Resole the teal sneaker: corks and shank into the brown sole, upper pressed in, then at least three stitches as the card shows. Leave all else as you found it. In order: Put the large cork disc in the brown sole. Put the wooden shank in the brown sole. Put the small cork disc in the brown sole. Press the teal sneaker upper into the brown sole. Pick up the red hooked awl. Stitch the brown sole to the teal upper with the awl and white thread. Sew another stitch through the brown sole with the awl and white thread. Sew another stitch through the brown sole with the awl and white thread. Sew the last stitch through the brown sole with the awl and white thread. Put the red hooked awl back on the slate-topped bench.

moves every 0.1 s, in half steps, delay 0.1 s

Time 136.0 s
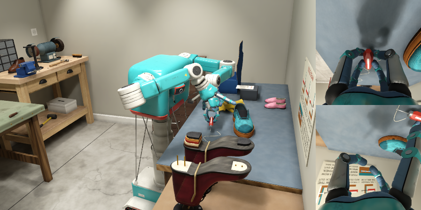C521 R561615531557582499561459568012t500487611i596500609m500513611r405500610e467586502 L560654579496598482585513551023t500518622i518500624m500482622r481500622e596601653

hold
hold
hold
hold
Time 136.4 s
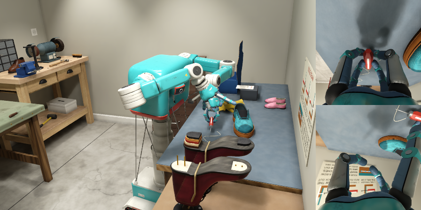C521 R562615531557582499560459568012t500487611i596500609m500513611r405500610e467586502 L560654579496598482585513551023t500518622i518500624m500482622r481500622e595601654

L504470502 B500500500
L508438504
L516412506
L515398507
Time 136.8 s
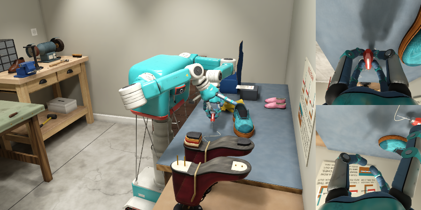C521 R562615531557582499560459568012t500487611i596500609m500513611r405500610e468586502 L562646580495598482585513551023t500518622i518500624m500482622r481500622e596598654

L523402509501506497500
R501498502 L533418509503516493500
R505500511 L541446513504528485500
R510500522500498500500 L547470516505538479500
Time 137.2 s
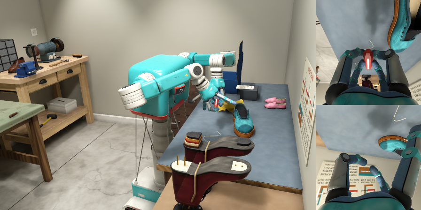C521 R562615532557582499560459568012t500487611i596500609m500513611r405500610e467586502 L568627582498599483589510544022t500517622i518500624m500482622r481500622e597587656

R519500535500496500500 L552484515507544478500
R525502543500494500500 L556486515510546479500
R527502550500494500500 L555484516510546479500
R527504550500494500500 L555484516512544479500
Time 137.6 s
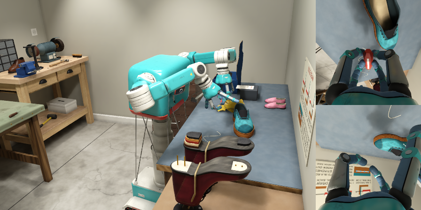C521 R567616539557582501558459570012t500487611i596500609m500513611r405500610e475588501 L580623585508599488599494513022t500517622i518500624m500482622r481500622e598582659

R528502551 L555486516512544479500
R529504548500496500500 L555486516514544481500
R527502550499494498500 L553484517515544483500
R527502550499494498500 L553484517516544481500
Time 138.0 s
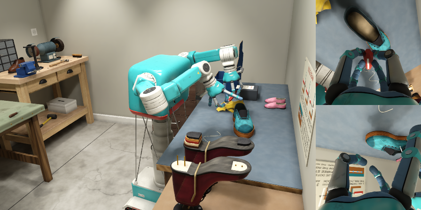C521 R573618550557582503556459572012t500487611i596500609m500513611r405500610e488591503 L593621589518598493596480479022t500517622i518500624m500482622r481500622e599579662

R527502550500494500500 L553484517516544481500
R530502550502494499500 L555484516517544483500
R528504551502494499500 L553484514520544484500
R527504550500494500500 L552484515520544484500
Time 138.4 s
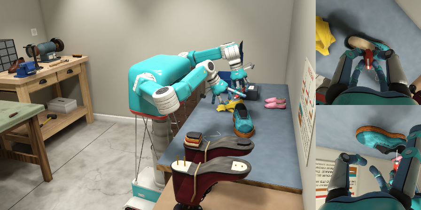C521 R580619561557582506552459575012t500487611i596500609m500513611r405500610e501593506 L605618592529596498580474446022t500517622i518500624m500482622r481500622e599576664

R527502550500494500500 L553486517523544484500
R526502548499496498500 L553486517524542486500
R521502537499496498500 L543486514521536488500
R515500529 L534488511515526490500
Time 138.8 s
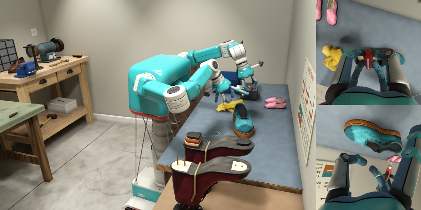C521 R586620571557582507549459577012t500487611i596500609m500513611r405500610e512595511 L617615595539592503557479420022t500517622i518500624m500482622r481500622e600573666

R507498517 L517492507508514494500
L504496502
hold
hold
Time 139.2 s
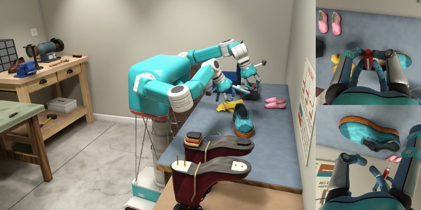C521 R587620574557582508549459577012t500487611i596500609m500513611r405500610e516595514 L620614596542591504548481415022t500517622i518500624m500482622r481500622e600572667

R512514489502502499500 L497500502
R527530479502506499500 L495506503498502501500
R538544471500508500500 L492510503
R543550470500510500500e505524504 L489512505501502502500
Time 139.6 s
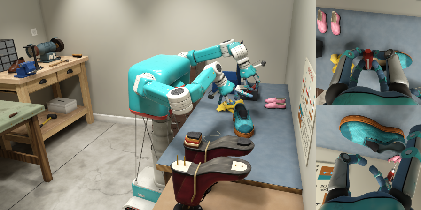C521 R591625571557582507551458576012t500487611i596500609m500513611r405500610e515597513 L620616597542591503548481414022t500517622i518500624m500482622r481500622e600573667

R540558473500510500500 L489512505501502502500
R532562476500508500500 L488512504500502500500
R518558488 L491510504500502500500
R505548497 L493506505
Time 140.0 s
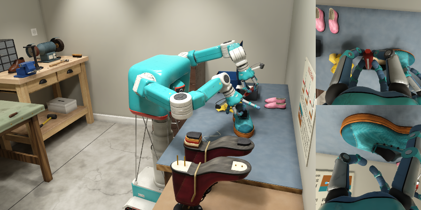C521 R600639565557582503556459572012t500487611i596500609m500513611r405500610e517604514 L618619597541591503547482413022t500517622i518500624m500482622r481500622e601574668

R498526501502500499500 L497502502
hold
R498496501 L498498501
hold
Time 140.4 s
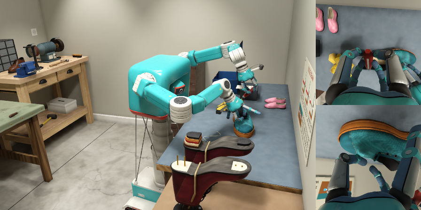C521 R600644564557582503556458572012t500487611i596500609m500513611r405500610e516608515 L617620598541591503546482413022t500517622i518500624m500481622r481500622e601575668

R498500501 L498500501
R498512501 L497516499501500502500
R497524499497500499500 L497536499501500504500
R499524498 L497548499501500504500
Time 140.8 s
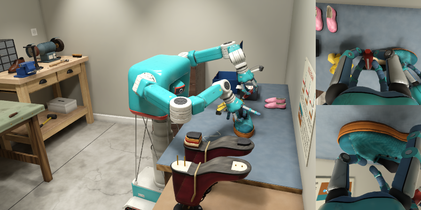C521 R600646564557582503556458572012t500487611i596500609m500513611r405500610e516609515 L617623598540591504547483413022t500517622i518500624m500481622r481500622e602576668

R498518501 L497550499501500504500
R498514501500502500500 L496546498
R498514501t500500501 L497542499501502502500
R497518502 L497536499
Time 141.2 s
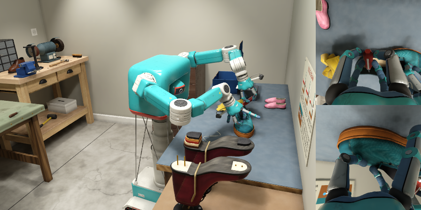C521 R600649564558582502556459572010t500489609i596500609m500513611r405500610e515611515 L617634597538592504547485413022t500517622i518500624m500481622r481500622e603582667

R498520504t500497504 L496528501
R499520506t500496506 L498516501
Rt500494507
Rt500493508
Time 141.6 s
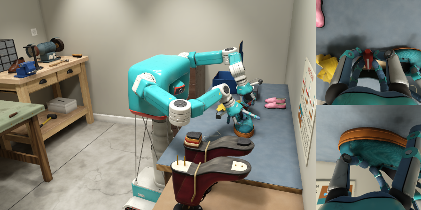C521 R600650563558581501556459572008t500491607i596500609m500513611r405500610e515612515 L616639597538593504546485413022t500517622i518500624m500481622r481500622e603585667

Rt500492509
Rt500491510 L500496500
Rt500490510
Rt500488511
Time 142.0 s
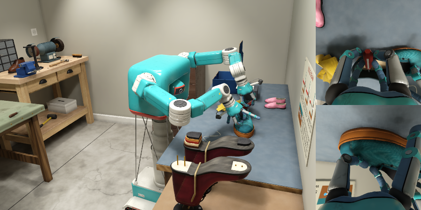C521 R600650563558582501556459572008t500491607i596500609m500513611r405500610e515612515 L616639597538593504546485413022t500517622i518500624m500481622r481500622e603585667

Rt500487511 L503498501
Rt500486512
R500520507t500485512 L502498499
Rt500485512
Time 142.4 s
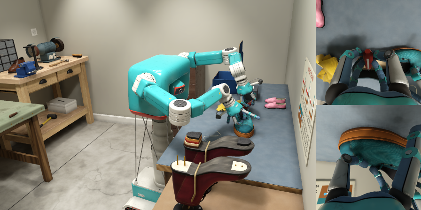C521 R600650563558581501556459572009t500491608i596500609m500513611r405500610e515612515 L616639597538593504546485413022t500517622i518500624m500481622r481500622e603585667

Rt500484512
R499524506t500483512 L498500501
R499530506t500483512 L497504502
R501532504t500482512 L493508505
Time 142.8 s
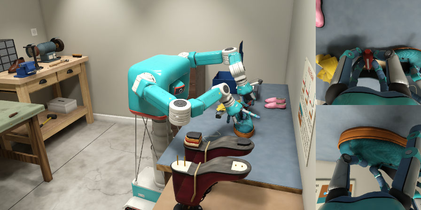C521 R600650564558581501556459572010t500490609i596500609m500513611r405500610e515611515 L616639597538593504546485413022t500517622i518500624m500481622r481500622e603585667

L492510503501498502500
Rt500481513 L489514502
Rt500480513 L488518504
L485520506
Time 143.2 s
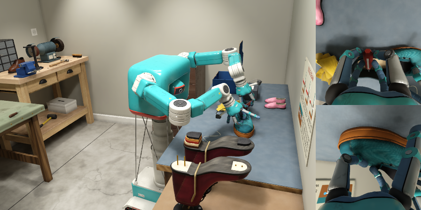C521 R600650564558581501556459572009t500490609i596500609m500513611r405500610e515612515 L615640598538592504547484413022t500517622i518500624m500481622r481500621e603586667

Rt500479513 L482522505
L479524505
Rt500478514 L479526505
L477526506
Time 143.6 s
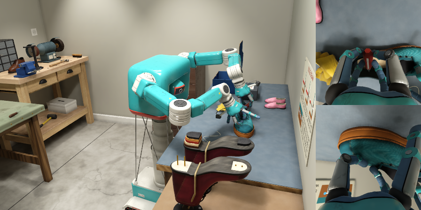C521 R600650564558581501556459572010t500489608i596500609m500513611r405500610e515612515 L613642598538592504547484413022t500517622i518500624m500481622r482500621e604586668

Rt500478513 L477524506
Rt500477513 L486514505500500500500
Rt500477513 L486510505498500497500
L488508504498500497500
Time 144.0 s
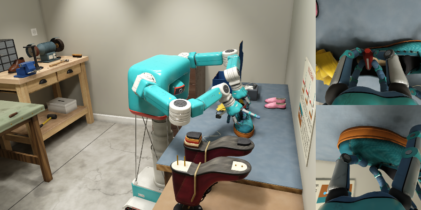C521 R600649564558581501556459572011t500488609i596500609m500513611r405500610e515612515 L610646600538592504547484413022t500517622i518500624m500481622r481500621e604588668

Rt500477513
hold
hold
R498510501501500502500t500474512m500502500 L500502500
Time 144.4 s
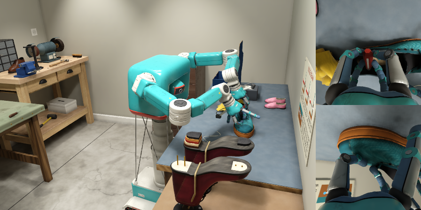C521 R600649564558581501556459572011t500488609i596500609m500513611r405500610e515612515 L609646600540592503547483413022t500517622i518500624m500481622r481500621e604588668

R496488501 L500500500
R486474497505510504500t500476510 L500498500
R475470495512520506500t500485506
R466482497518528512500t500501500
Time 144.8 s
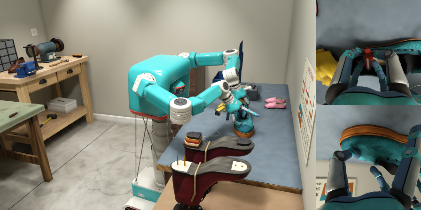C521 R598646564556583501560459569036t500465620i596500609m500515611r405500610e516610515 L609646600539592504547484413022t500517622i518500624m500481622r481500621e604588668

R458500495521534517500t500517493
R455512495519536521500t500520491e491500494
R456512496517536525500
R457510498514536527500t500507496
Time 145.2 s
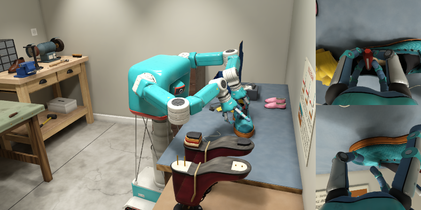C521 R589646563545589500580460545021t500481614i596500609m500515611r405500610e514609513 L609646600539592504547484413022t500516622i518500624m500481622r481500621e604588668

R457512498512536528500
R458512495512534531500
R458512495510534532500
R456512496506534533500
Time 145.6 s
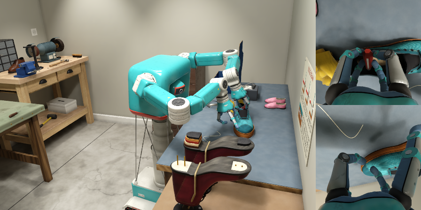C521 R580649562524597500595476518016t500485611i596500609m500515611r405500610e514609513 L609646600539592504547484413022t500516622i518500624m500481622r481500621e604588668

R457512498503532532500
R464510498501526526500
R474508498501520519500
R484504499501512512500
